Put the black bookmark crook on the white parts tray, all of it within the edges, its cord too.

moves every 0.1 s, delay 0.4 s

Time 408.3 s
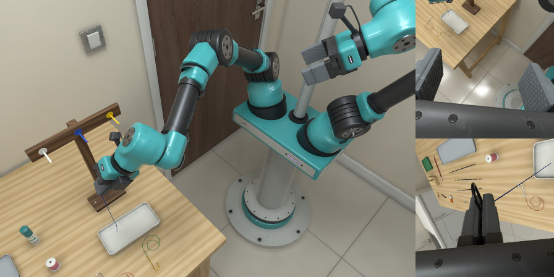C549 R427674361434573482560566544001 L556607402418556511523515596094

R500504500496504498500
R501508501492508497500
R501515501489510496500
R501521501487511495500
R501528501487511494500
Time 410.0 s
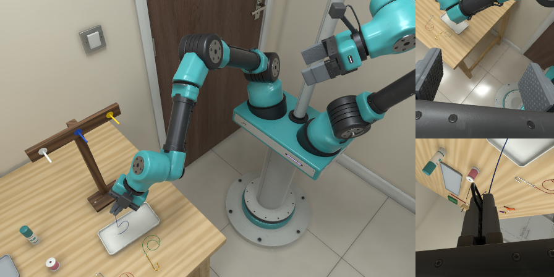C549 R430711363441576473580550467001 L556607402418556511523515596094

R504530503489513493500
R503528504489512493500
R503525504489512493500
R503521503489513492500
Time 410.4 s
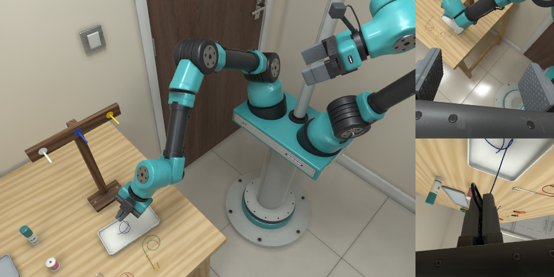C549 R431724365443577471575535444001 L556607402418556511523515596094

R502518503489513492500
R501514503491511493500
R501511501493509495500
R501507501495507496500
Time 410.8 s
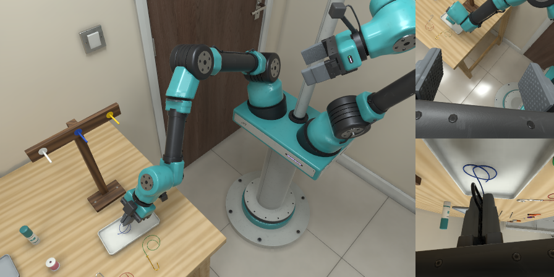C549 R433735366446578469566516426001 L556607402418556511523515596094

R501505501496504497500
R500502501498502499500
hold
hold
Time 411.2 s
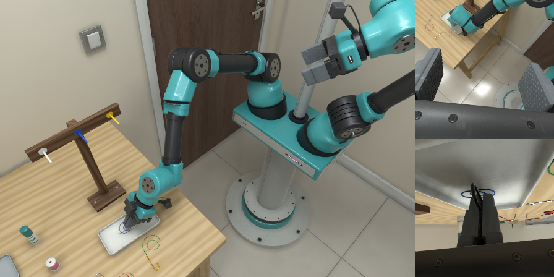C549 R433741367448579468555502417001 L556607402418556511523515596094

hold
R500500500500500500518
hold
hold
hold
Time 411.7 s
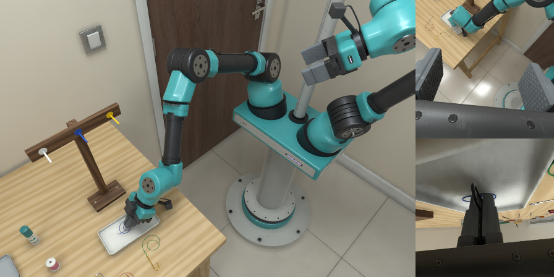C549 R433741367448579467554500416001 L556607402418556511523515596094

hold
hold
R501497500
R501493501
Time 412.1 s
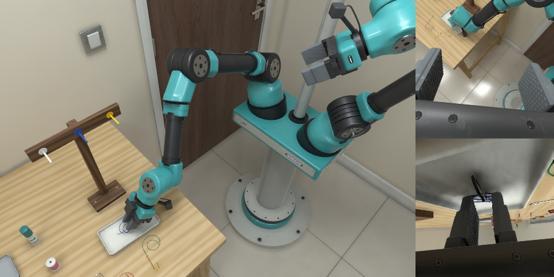C549 R433741367448579467554500416019 L556607402418556511523515596094

R503484502500500500540
R505473503
R507464504
R508461505
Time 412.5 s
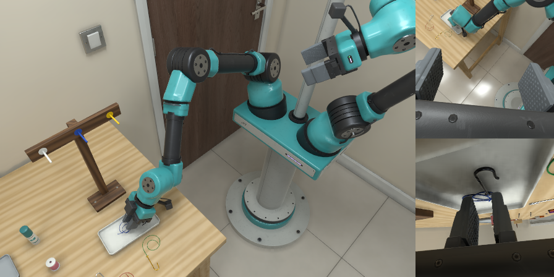C549 R434740367448579467554500416019 L556607402418556511523515596094

R511466507
R513476509
R511486508
hold
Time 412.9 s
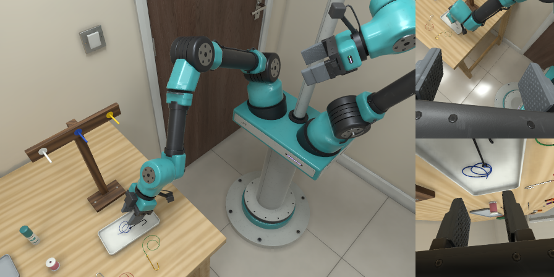C549 R436728369448579467554500416046 L556607402418556511523515596094

hold
hold
hold
R501500500
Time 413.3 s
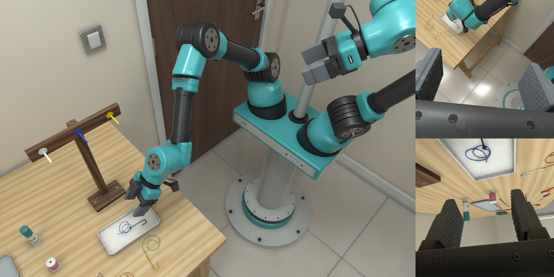C549 R441718372448579467554500416059 L556607402418556511523515596094

hold
hold
hold
hold
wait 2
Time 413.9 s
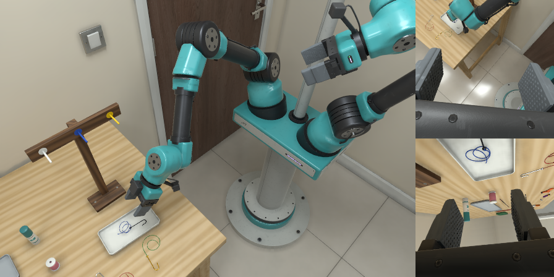C549 R441719372448579467554500416059 L556607402418556511523515596094

hold
hold
hold
hold
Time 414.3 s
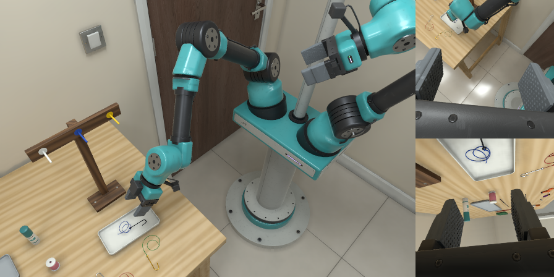C549 R441719372448579467554500416059 L556607402418556511523515596094

hold
hold
hold
hold
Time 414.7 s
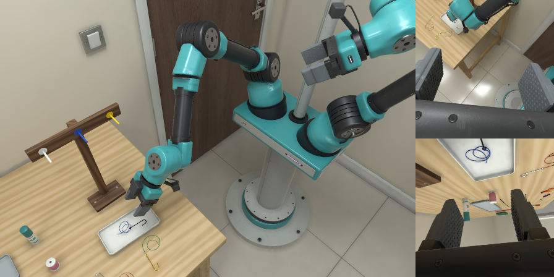C549 R441719372448579467554500416059 L556607402418556511523515596094

done
